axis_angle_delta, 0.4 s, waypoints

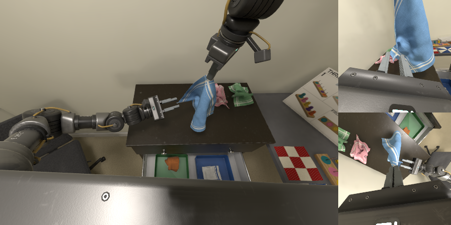R 458 -121 764, 8 11 -99, -80 60 0, 2. L 496 -12 557, 35 -94 5, -84 -33 -42, 26. Base. Camera 120 3 1052, 54 2 -84, 4 -100 0

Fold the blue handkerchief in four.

right position: 0.0 0.0 0.0; gripper: 0.0
left position: 0.1 -0.3 0.0; rotation: 0.66 -0.07 0.75 0.1; gripper: 0.0
base: 0.0 0.0 0.0
